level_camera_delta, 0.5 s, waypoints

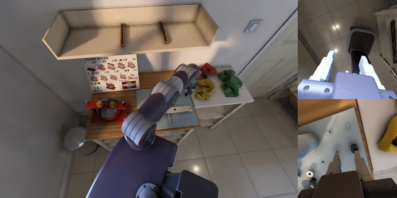R 302 815 587, 0 99 12, 100 1 -1, 34. L -394 601 -172, 0 100 0, 40 0 92, 60. Base. Head -67 58. Camera 894, 0 85 53, 100 0 0

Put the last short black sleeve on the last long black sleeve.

R522508508502503499500 L500500500500500500500 B500500500 E501500
